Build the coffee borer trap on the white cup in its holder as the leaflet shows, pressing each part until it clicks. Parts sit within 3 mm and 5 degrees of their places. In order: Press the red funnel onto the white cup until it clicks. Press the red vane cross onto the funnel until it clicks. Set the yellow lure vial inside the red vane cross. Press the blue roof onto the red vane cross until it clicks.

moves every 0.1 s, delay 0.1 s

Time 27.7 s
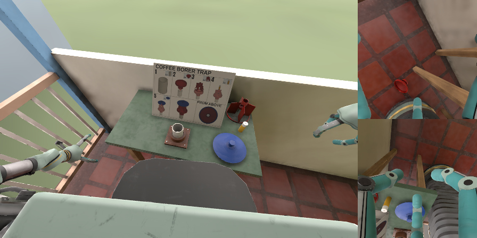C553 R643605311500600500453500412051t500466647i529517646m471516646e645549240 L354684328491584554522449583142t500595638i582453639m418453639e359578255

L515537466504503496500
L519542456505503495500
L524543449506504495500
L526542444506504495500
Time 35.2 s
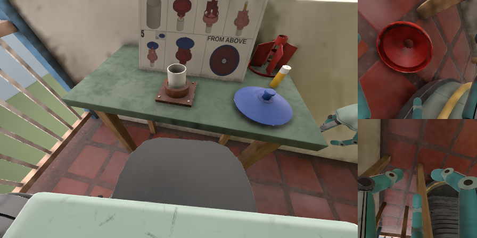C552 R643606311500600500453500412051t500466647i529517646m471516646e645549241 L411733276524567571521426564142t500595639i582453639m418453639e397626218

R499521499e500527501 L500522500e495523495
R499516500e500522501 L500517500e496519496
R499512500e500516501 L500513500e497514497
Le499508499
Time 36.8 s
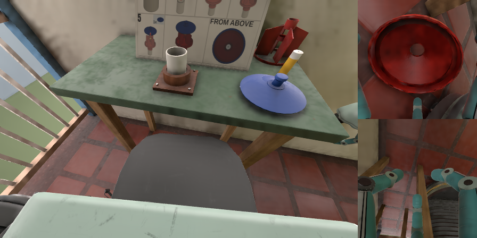C552 R643605311500600500453500412051t500466647i529517646m471516646e645548241 L414742286524565572521424562142t500595639i582453639m418453639e408635232

L501504506
hold
hold
hold
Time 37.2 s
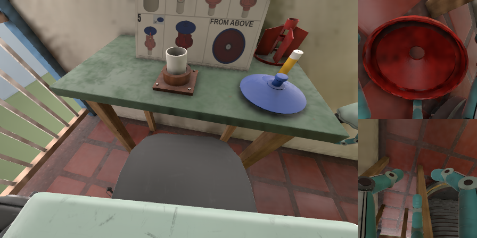C552 R643605311500600500453500412051t500466647i529517646m471516646e645548241 L414744288523566572521425562142t500595639i582453639m418453639e412637237

hold
Lt500494504i494503504m504502503
Lt500487508i488507507m511506507
Lt500487507i488507507m511506507
Lt500490504i490506504m510506505
Lt500493501i492504502m498498499
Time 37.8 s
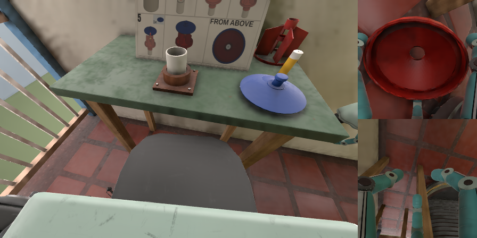C552 R643605311500600500453500412051t500466647i529517646m471516646e645548241 L414744288523566572521425562142t500584645i573458645m426457644e412637237

Lt500499500i491505504m505503502
Lt500489503i473515506m525514507
Lt500475505i457525504m545526506
Lt500467505i452527501m550528504
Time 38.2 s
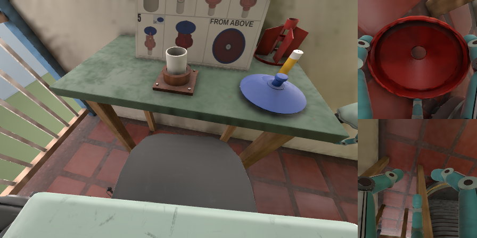C552 R643605311500600500453500412051t500466647i529517646m471516646e645548241 L414744288523566572521425562142t500581646i567462647m428459645e412637237

Lm548527504
Li452525501
Lm546528504
Lm546529504
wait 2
L500498500
R499496499e500498500 L500496500e499497502
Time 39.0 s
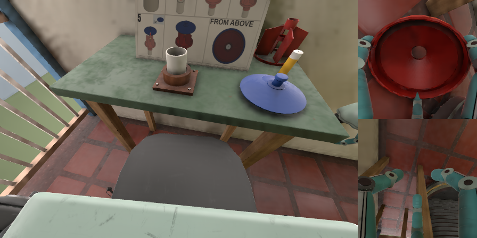C552 R643605311500600500453500412051t500466647i529517646m471516646e645548241 L414744288523566572521425562142t500580646i566463647m430460646e412637237

R499492499e500494500 L500493500e499493502
R499487499e500489500 L500488500e501489503
R500482499e500483500 L500483500e501484502
R500477499e500478501 L500478500t499467505i453525501m546530504e501479501
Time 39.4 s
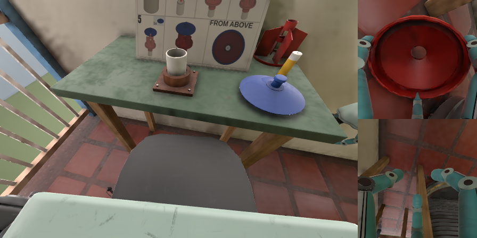C552 R643605311500600500453500412051t500466647i529517646m471516646e645548241 L414744288523566572521425562142t500580646i566463647m430460646e411637237

R500472499e500474501 L500473500e499474500
R499468500e500471501 L500469500e495469496
R499464500e500470501 L500464499e488465490
R499464500e500469501 L500464499e489465491
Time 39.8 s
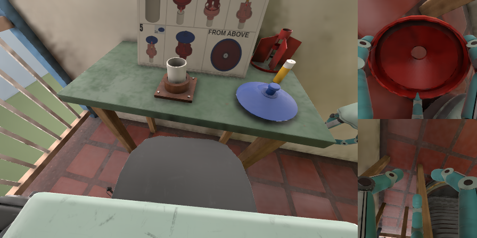C552 R643604311500600500453500412051t500466647i529517646m471516646e645547241 L414744289523566572521425562142t500580646i566462647m430460646e410635236

R499464499e500469501 L500464500e491466493
R499467499e500469501 L500467500e497468499
R499466499e500469501 L500467500t499467505i454525501m546531504e498468498
R500466499e500469501 L500467500e499469499
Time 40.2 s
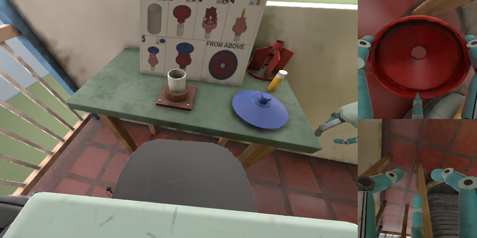C552 R643603311500600500453500412051t500466647i529517646m471516646e645548241 L414742288523566572521425562142t500580646i566462647m430460646e408635234

R500466499e500468501 L500467500e499468499
R500468499e500468501 L500469500t499467505e502470502
R499468499e500469501 L500468500t499467505i455525501m546531504e501470501
R499467500e500468501 L500468500t499467505e500469501
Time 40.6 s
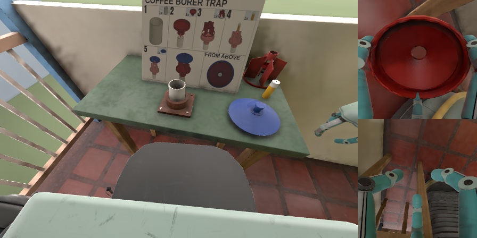C552 R643603311500600500453500412051t500466647i529517646m471516646e645548241 L414742288523566572521425562142t500580646i566462647m429460646e408635234

R499467500e500469501 L500468500t499467505m546532504e500469501
R499468499e500469501 L500469499t499467505e502470502
R499468499e500469501 L500468500t499467505e501470501
R499467499e500468501 L500467500t498467505i456525501e499469499
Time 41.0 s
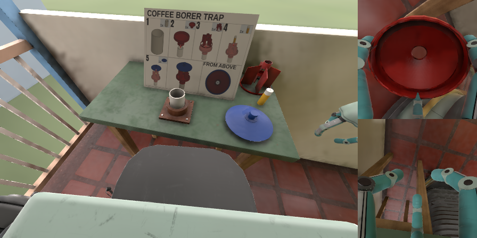C552 R643603311500600500453500412051t500466647i529517646m471516646e645548241 L414742288523566572521425562142t500580646i566462647m429461645e408635234

R499467499e500468501 L500468500t498467505e500469500
R499468499e500469501 L499469500t498467505e502470502
R499468499e500469501 L500469500t498467505i457525502e502470502
R499467499e500469501 L500468500t498467505e500469500
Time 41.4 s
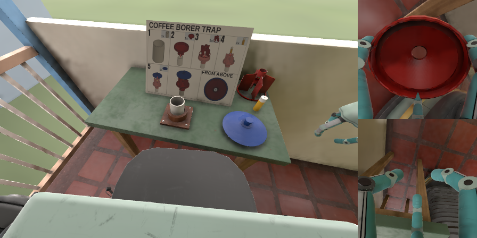C552 R643603311500600500453500412051t500466647i529517646m471516646e645548241 L414742288523566572521425562142t500580646i566462647m429461645e408635234

R499468499e500469501 L500469499t498466505e500470500
R499468499e500469501 L499469499t498466505i458524502e499470499
R499470499e500470501 L500470500t498466505e501471501
R499469500e500470501 L500470500t498466505e501471501
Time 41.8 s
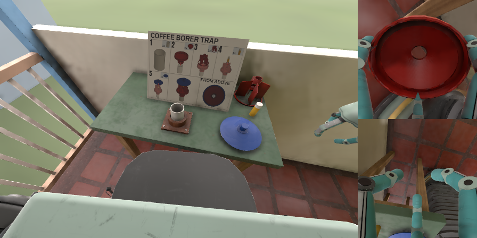C552 R643603311500600500453500412051t500466647i529517646m471516646e645547241 L414742288523566572521425562142t500580646i566462647m429461646e408634234

R499469500e500470501 L500470500t498466505e501471501
R499469500e500470501 L500470500t498466505i459524502e501471501
R499469499e500470501 L500470500t498466505e501471501
R499469499e500470501 L499470499t498466505e500471501
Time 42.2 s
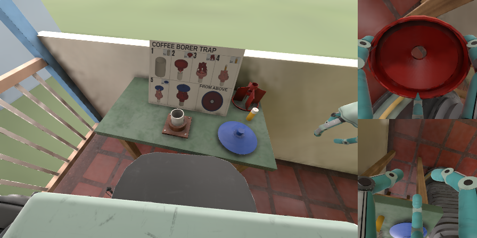C552 R643603311500600500453500412051t500466647i529517646m471516646e645548241 L414742288523566572521425562142t500580646i566462647m429461646e408635234

R499469499e500471501 L499469499t498466505i460524502e500470500
R500468499e500470501 L499469499t498466505e499470500
R500468499e500470501 L499469500t498466505m546532503e499470500
R500469499e500470501 L500470500t498466505e501471501
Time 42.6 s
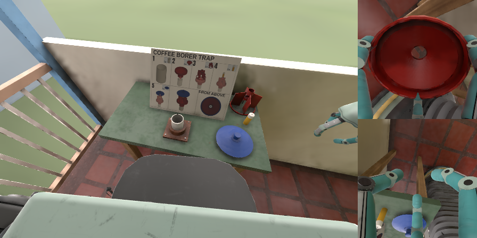C552 R643603311500600500453500412051t500466647i529517646m471516646e645548241 L414742288523566572521425562142t500580646i566463647m429461646e408635234

R499469499e500470501 L500470500t498466505e502471502
R499471499e500470501 L500472500t498466505i461523502e506473505
R499473499e500470500 L500474499t498465505e512475509
R499478499e500474500 L500479499t498465505e513480510
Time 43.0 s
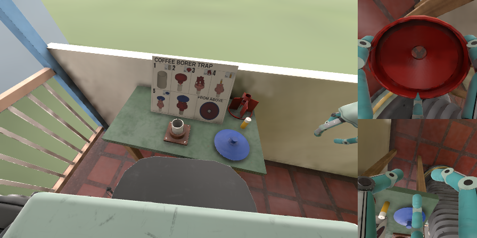C552 R643603311500600500453500412051t500466647i529517646m471516646e645548241 L414743288523566572521425562142t500580646i566463647m429461646e408635235

R499482499e500480501 L500483500t498465505e510484508
R499488499e500488501 L500488500t498465505i462523503e505490505
Lt498465505e501494501
Lt498465505
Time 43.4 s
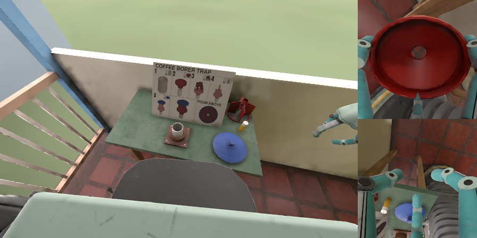C552 R643605311500600500453500412051t500466647i529517646m471516646e645548241 L415744288523566572521425562142t500580646i566463647m429461646e412637237

Lt498465505i463523503
Lt497465505
Lt497465505
Lt497465505
Lt497465505i464522503
R497497501 L496498500t497465505m546533503
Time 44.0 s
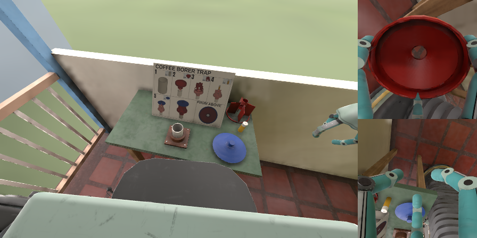C552 R643605311500600500453500412051t500466647i529517646m471516646e645549241 L415744288523566572521425562142t500580646i566463647m429461646e412637237

R491497508 L489494501498499500500t497465505
R484497518 L479488503495499501500t497465505
R474498530 L466480506492499502500t497465505
R466498541 L454473509489500503500t497465505i465522503
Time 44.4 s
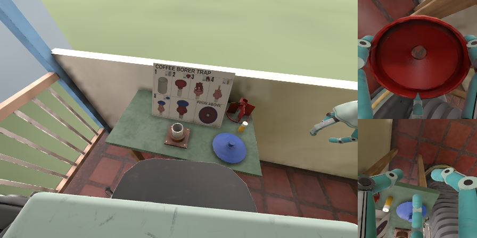C552 R640605315500600500453500412051t500466647i529517646m471516646e644548246 L410742289522569569521427565142t500580646i566463647m429461646e404633235

R458498550 L446466511486500503500t497464505
R454498556 L442460513485500504500t497464505
R451499558 L442454515484499504500t497464505
R450499559e473490564 L445449517483499504500t497464505i466521503
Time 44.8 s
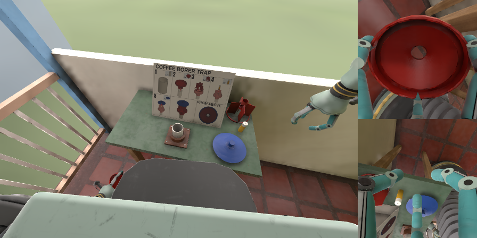C552 R629605329500600499453499412051t500466647i529517646m471516646e642546258 L395733292519578560523437574142t500580646i567463647m429461646e389623234

R450499559e468492566 L449444520483499504500t497464505
R451498559 L455440522483500504500t497464505
R452498559 L461437525484500505500t497464505
R453499558 L467435525484499505500t497464505
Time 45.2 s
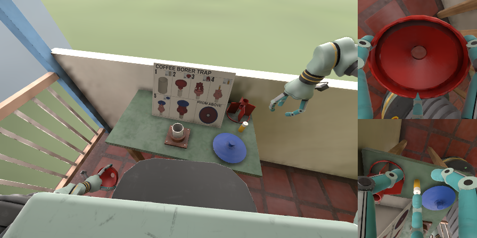C553 R614605347500600499453499412051t500466647i529517646m471516646e633543277 L380717298515588546525452584142t500580646i567463647m429460646e371604240

R454501556 L472433526484499505500t497464505i467521504
R456502553 L477430526483499505500t497464505
R461504547 L481428526483499505500t497464505
R467506539 L486426526483499504500t497464505m546534503
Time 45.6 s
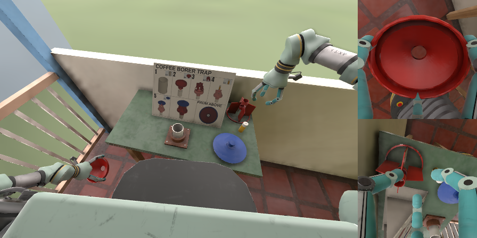C553 R601605364500600499453499412051t500466647i529517646m471516646e620543294 L371698306509595531526468591142t500580646i567463647m430460646e361583253

R477510527 L490426527483499504500t497464505i467520504
R485513517 L492426528483499504500t497464505
L492426529483499504500t497464505i468520504
R498506503 L491426530484499504500t497464505
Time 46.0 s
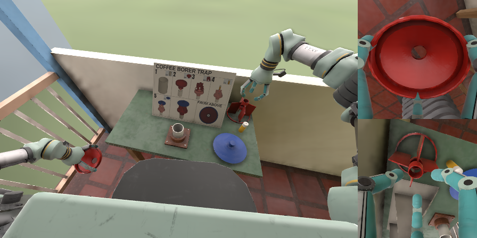C553 R593609373500600499453499412051t500466647i529517646m471516646e609545304 L367676314504599513526486596142t500580646i567463647m430460646e358568257

L491426530485499504500t497464505
L490427530487499503500t497463505
L490427529491499502500t497463505
L490427528t497463505i469519504
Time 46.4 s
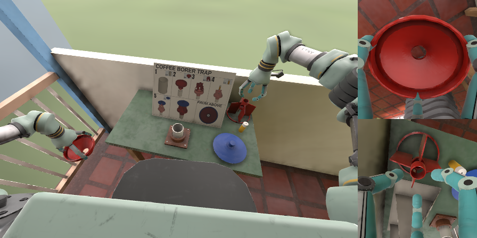C553 R593610374500600500453500412051t500466647i529517646m471516646e608546305 L364655323500600499526502597142t500580646i567463647m430460646e358564261

L490427528t497463505
L491427528t497463505
L495427528t497463505
L500427527t497463505m545535503
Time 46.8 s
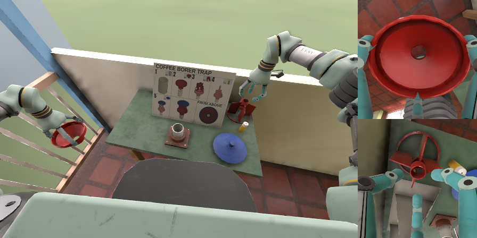C553 R593610374500600500453500412051t500466647i529517646m471516646e608546305 L360630333499600496525504597142t500580646i567463647m430460646e359561266

L511429526t497463505e508488528
L524432523t497463505i470518504e510489531
L539440519t497463505e510487530
L553450514t497463505e511491529
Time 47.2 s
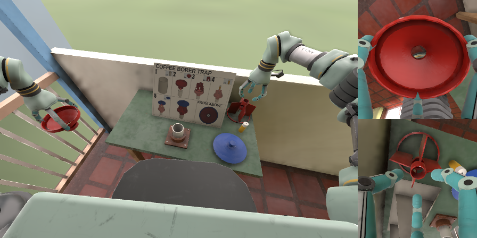C553 R593610374500600500453500412051t500466647i529517646m471516646e608546305 L364612340500600496525504597142t500580646i567463647m430460646e361558271

L564463507t497463505e511495527
L571475502t497463505
L575486497t497463505i471518504
L577492495t497463505
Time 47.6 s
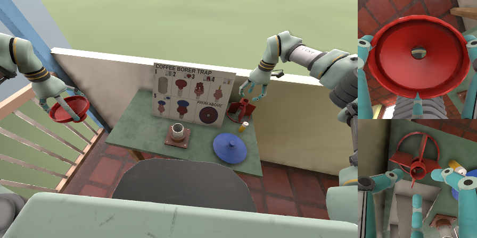C553 R593610374500600500453500412051t500466647i529517646m471516646e608546305 L382601343499600496525504597142t500580646i567463647m430460646e363556278

L578496493t497463505
L578498492t497463505e520505534
L578499492t497463505m545536503e524505538
L578499492t497463505i471517504e526502539
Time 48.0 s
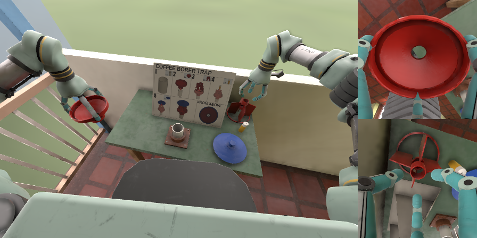C553 R593610374500600500453500412051t500466647i529517646m471516646e608546305 L405600342499600496525505597142t500580646i567463647m430460646e367558286

L578499492t497463505
L578499492t497463505
L578499492t497463505e539502545
L578499492t497463505
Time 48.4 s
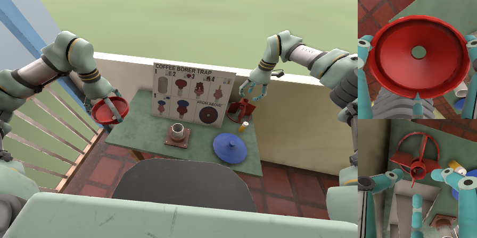C553 R593609374500600500453500412051t500466647i529517646m471516646e608546305 L429600340499600496525505597142t500580646i567462647m430461646e375559298

L577499492500500500500t497463505
L577499492t497463505e554500545
L577500492t497462505e558500543
L578500492t497462505e561502540
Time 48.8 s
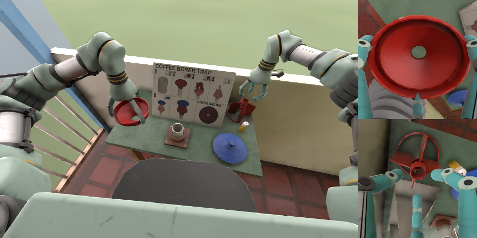C553 R593609374500600500453500412051t500466647i529517646m471516646e608546305 L452600338499600495525505597142t500580646i567462647m430461646e389559311

L578501492t497462505
L577501492t497462505e566499533
L574503492t497462505m545537503e566500528
L569505493t497462505e564501523
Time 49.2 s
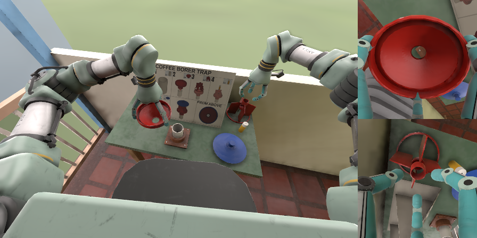C553 R593610374500600500453500412051t500466647i529517646m471516646e608546304 L476601336499600495525505597142t500580646i567462647m430460646e408560323

L560509493t497462505e558507517
L549512494t497462505i472516504e547512511
L533516496t497462505
L518517497t497462505
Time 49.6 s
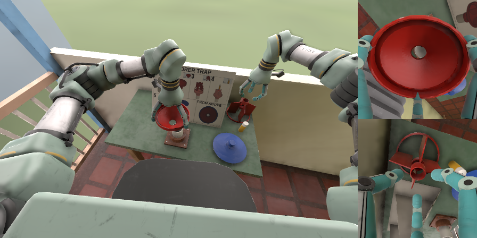C553 R593609374500600500453500412051t500466647i529517646m471516646e608546304 L494604334498600495525505597142t500580646i567462647m430461646e425560329

L507513498t497462505
Lt497462505
Lt497462505
Lt497462505
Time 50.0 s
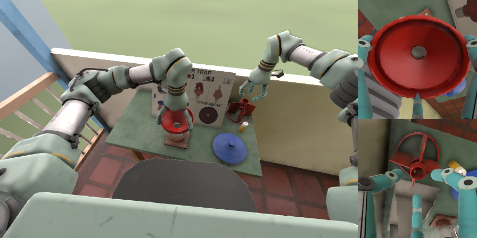C553 R593610374500600500453500412051t500466647i529517646m471516646e608546304 L497609334499600495525505597142t500580646i567462647m430461646e430564329

Lt497462505
L499499499t497462505
Lt497462505
L499501499t497462505i473516504m544538502
L500503499t497462505
L500505499t497462505
L500507499t497462505
